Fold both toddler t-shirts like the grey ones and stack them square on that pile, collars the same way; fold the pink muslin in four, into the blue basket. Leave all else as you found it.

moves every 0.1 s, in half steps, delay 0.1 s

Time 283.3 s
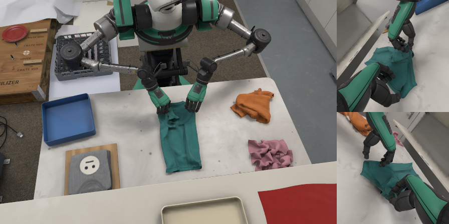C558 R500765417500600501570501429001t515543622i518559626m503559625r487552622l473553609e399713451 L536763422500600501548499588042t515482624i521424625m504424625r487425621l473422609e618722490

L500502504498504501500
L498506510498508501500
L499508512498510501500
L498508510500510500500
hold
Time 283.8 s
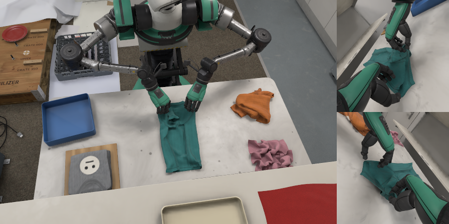C558 R500765417500600501570501429001t515543622i518559626m503559625r487552622l473553609e399713451 L535764424500600500552500585042t515482624i521424625m504424625r487425621l473422609e619722492

hold
hold
L496504502
L492510502
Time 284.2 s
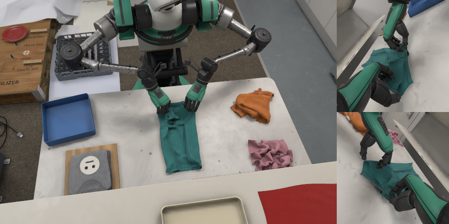C558 R500765417500600501570501429001t515543622i518559626m503559625r487552622l473553609e399713451 L535765424500600500554500584042t515482624i521424625m504424625r487425621l473422609e619722492

L490512502
L490510502
hold
L498502501
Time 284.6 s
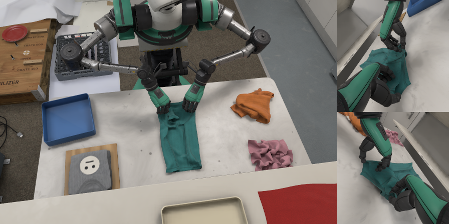C558 R500765417500600501570501429001t515543622i518559626m503559625r487552622l473553609e399713451 L533767425500600500555500584042t515482624i521424625m504424625r487425621l473422609e618723491

hold
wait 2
L500504500
L500508500
L499512503
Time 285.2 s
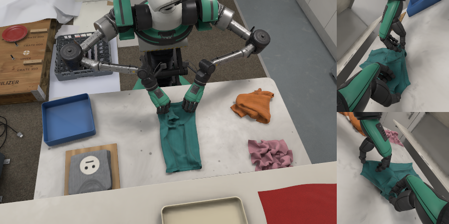C558 R500765417500600501570501429001t515543622i518559626m503559625r487552622l473553609e399713451 L533768425500600500554500584042t515482624i521424625m504424625r487425621l473422609e618724491

L500510500
L500508500
hold
hold
